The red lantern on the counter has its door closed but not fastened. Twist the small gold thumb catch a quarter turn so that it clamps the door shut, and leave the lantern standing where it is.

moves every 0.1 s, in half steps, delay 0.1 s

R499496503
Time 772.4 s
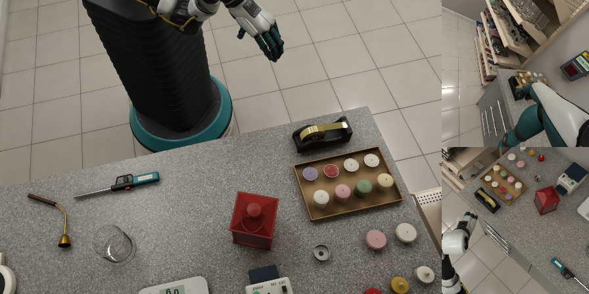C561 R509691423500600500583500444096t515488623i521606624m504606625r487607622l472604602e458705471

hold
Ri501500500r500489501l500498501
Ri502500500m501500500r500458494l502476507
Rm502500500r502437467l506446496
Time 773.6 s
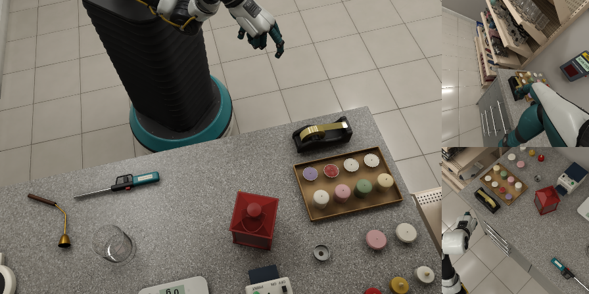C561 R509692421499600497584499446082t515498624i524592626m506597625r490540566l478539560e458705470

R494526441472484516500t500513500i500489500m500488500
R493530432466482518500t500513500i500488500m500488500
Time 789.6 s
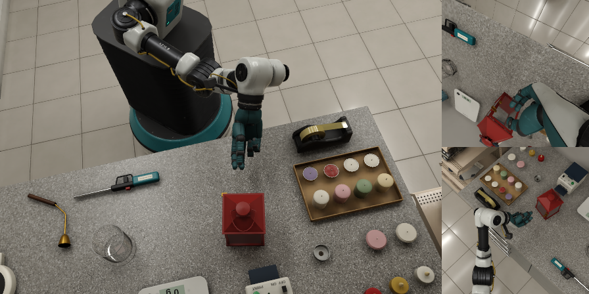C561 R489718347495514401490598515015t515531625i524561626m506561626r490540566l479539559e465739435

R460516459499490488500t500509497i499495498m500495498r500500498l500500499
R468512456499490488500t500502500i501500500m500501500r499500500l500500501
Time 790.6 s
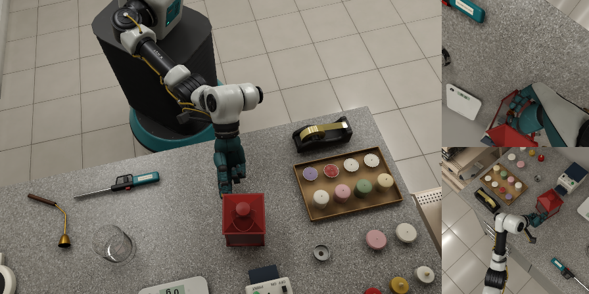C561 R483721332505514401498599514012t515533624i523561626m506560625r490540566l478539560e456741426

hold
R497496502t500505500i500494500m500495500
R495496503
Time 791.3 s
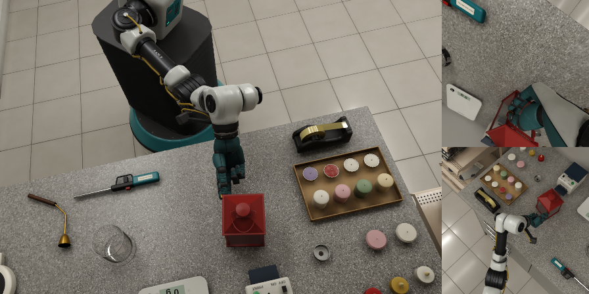C561 R483721332505514401498599514000t515539625i524555626m506553626r490540566l478539560e456742426

R502494503500502500500t500506498i499494498m500498498r500500499l501500499
R508494504500506500500t501511496i498491497m500495497r500500497l501500497
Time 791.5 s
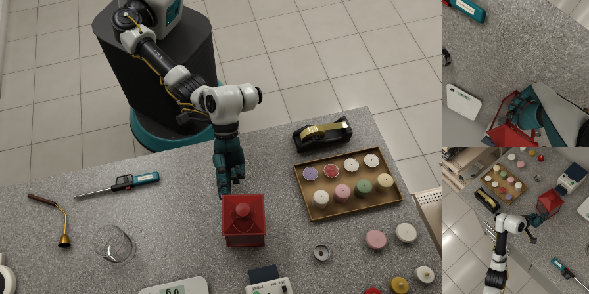C561 R483721332504514401498599514000t516540625i524555626m506553625r490540566l479539560e456741426

R516496506500510500500t501514494i497489496m499493496
R522496507500512500500m499494497r500500497l501500497
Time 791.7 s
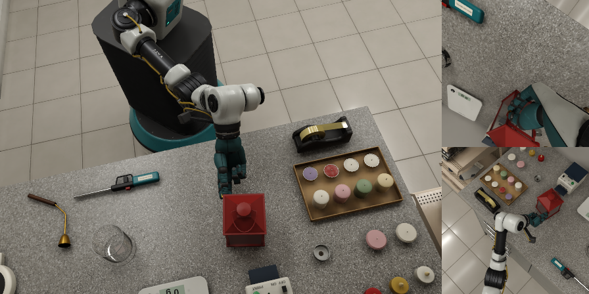C561 R484721332501514401498599514000t516540624i524553626m506551625r490540564l479539558e457739427

R523496506500514500500r500500497l501500497
R523496506500514500500m500499500r500500497
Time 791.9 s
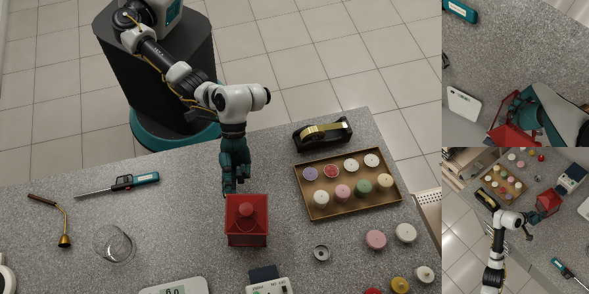C561 R486721333496514401499599514000t516541624i524554626m506548623r490540562l479539556e459736428

R523496506500514500500r500500497l500500498
R521496505500512500500
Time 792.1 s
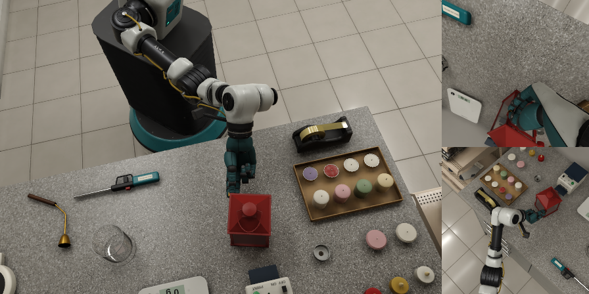C561 R489721333489514402500599514000t516541624i524554626m506549623r490540560l479539554e461733429

R519494507500510500500i498489496r500501497l500500498
R514496507498508501500
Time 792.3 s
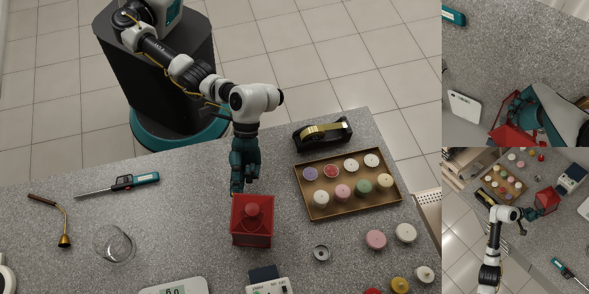C561 R491721333486514402500599514000t516541624i525554626m506549624r490541558l479539553e462729430

R511496505498506501500
R505496504500504500500t500512495m500501500r499501498l500501499
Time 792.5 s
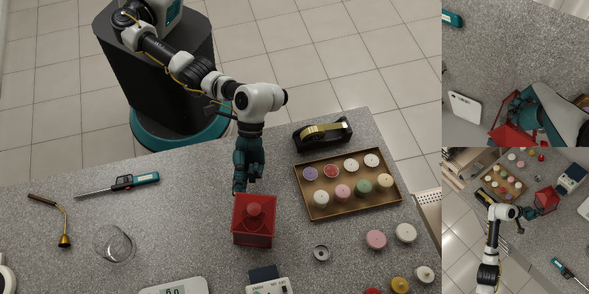C561 R492721333484514402500599514000t516541624i525554626m506549624r490541558l479539553e463727431

R502496503
hold
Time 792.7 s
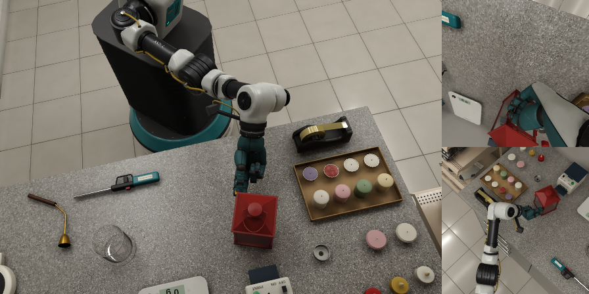C561 R492721333483514402501599514000t516541624i525554626m506549623r490541557l478540552e463725431

Rr500502499l500501499
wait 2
Rt500506498i498494498r500499500
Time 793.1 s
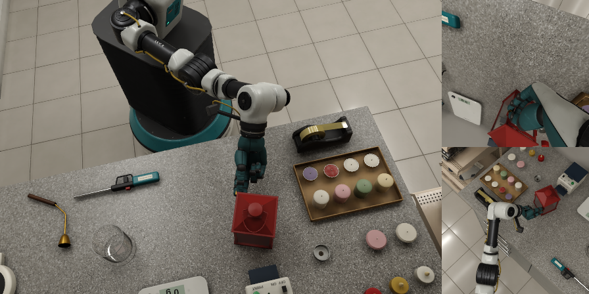C561 R492721333484514402501599514000t516541624i525554626m506549623r490543556l478541551e463725431

R498494504t500501500i500500501
Rt500498500i500502500m500502500
R498492504t500496500i500504499m500505500
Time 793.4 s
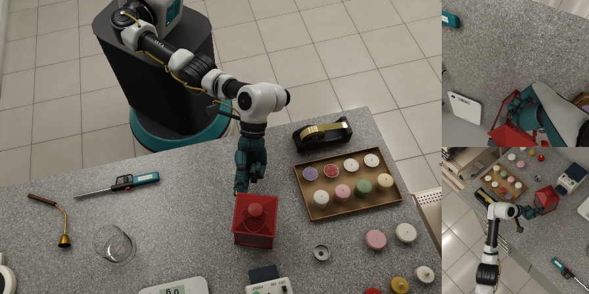C561 R492721333484514402501599514000t516540624i525556627m506550623r490542556l478541551e463725431

Rm500504500
Rt500499500
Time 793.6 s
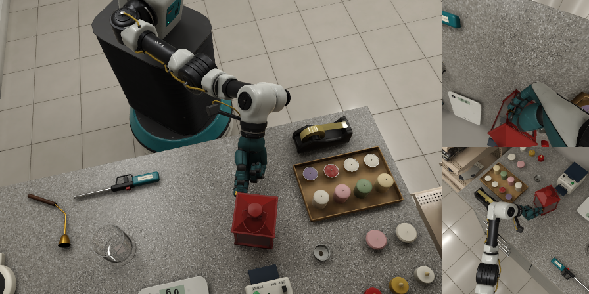C561 R492721333484514402501599514002t516538624i525558626m506553623r490542556l478541551e463725431

R499496506
hold
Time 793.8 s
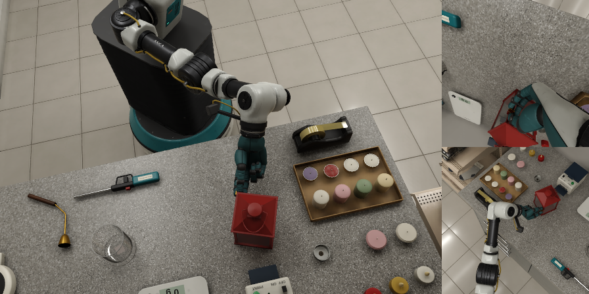C561 R492721333484514402501599514004t516538624i525559626m506554623r490542556l478541551e463725431

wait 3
R496496505
hold
hold
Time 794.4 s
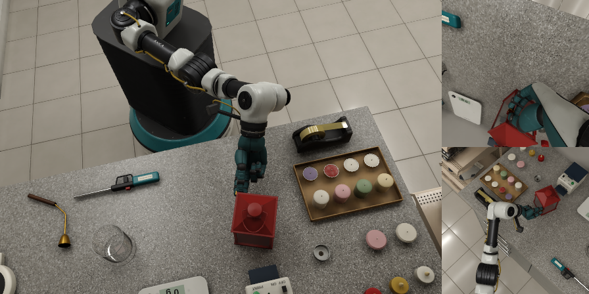C561 R492721333484514402501599514004t516538624i525559626m506554623r490542556l478541551e463725431

hold
R499496513t499488500i499512500m500514501r500500503l500499504
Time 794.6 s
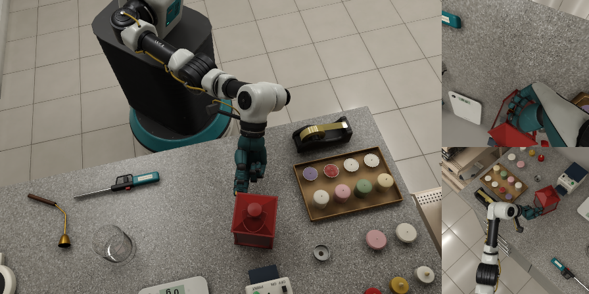C561 R492721333484514402501599514004t516538624i525559626m506554623r490542556l478541551e463725431

R501494523t499485501i499514500m500519502r500499504l500499503
R505492540t499487500i499510499r500499507l501499506
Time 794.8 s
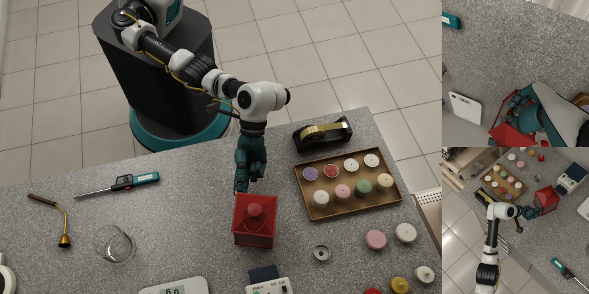C561 R492721335484514402501599514023t515529624i525569626m506566625r490541559l478540554e464727432

R506486552t500493500m500506500r500499505
R508480562t500497500r500499504l500500503
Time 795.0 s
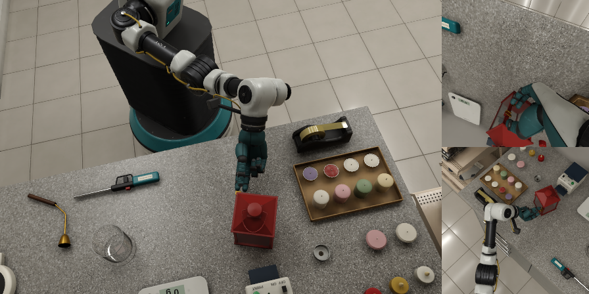C561 R493720340484514402501599514034t515523624i524572625m506572625r490541563l479539557e465730433

R509472567r500500502l500500502
R508468562m501500500r500500502
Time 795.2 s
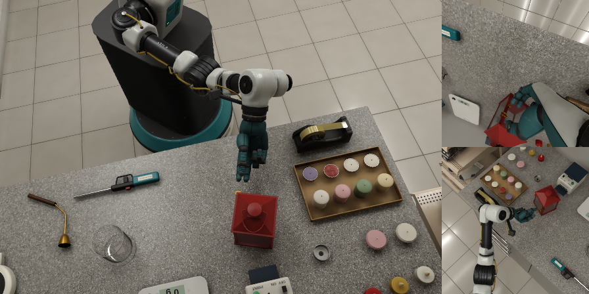C561 R494717346484514402501599514035t515522624i524572625m506572625r490540564l478540558e467733436

R507470553
R504474538500502500500
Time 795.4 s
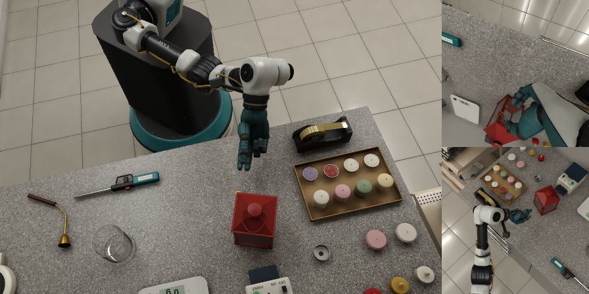C561 R495714353484514402501599514035t515522624i524572625m507572625r490540566l478539559e468733438

R502478525
R500486514
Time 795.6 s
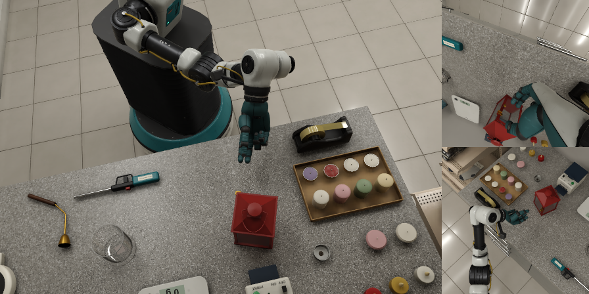C561 R496712354483514402501599514035t515522624i524572625m507572625r490540566l478539559e469732439

hold
hold
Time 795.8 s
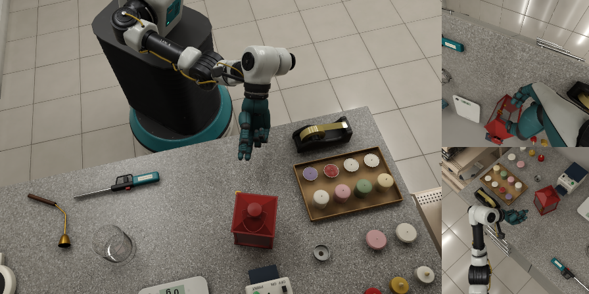C561 R496712355483514402501599514035t515522624i524572625m507572625r490540566l478539559e470732439

hold
R499496503
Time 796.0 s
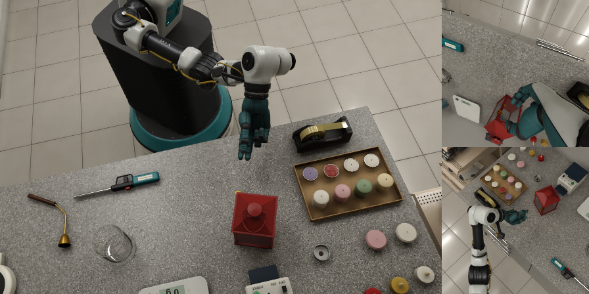C561 R496712355483514402501599514035t515522624i524572625m507572625r490540566l478539559e470732439

hold
hold
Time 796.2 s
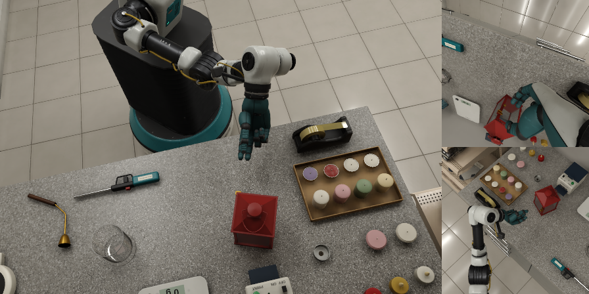C561 R496712355483514402501599514035t515522624i524572625m507572625r490540566l478539559e470732439

hold
hold
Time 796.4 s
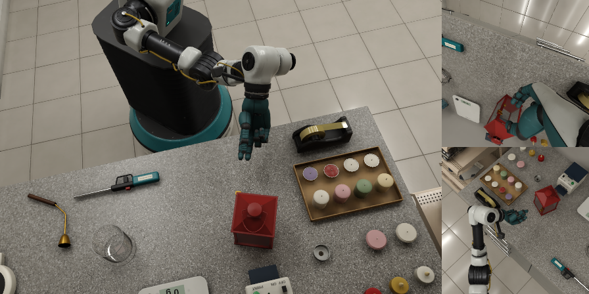C561 R496712355483514402501599514035t515522624i524572625m507572625r490540566l478539559e470732439

hold
hold
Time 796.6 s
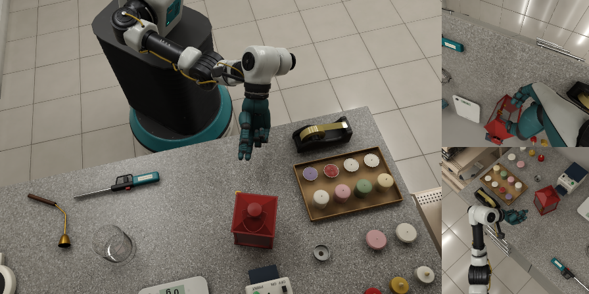C561 R496712355483514402501599514035t515522624i524572625m507572625r490540566l478539559e470732439

done
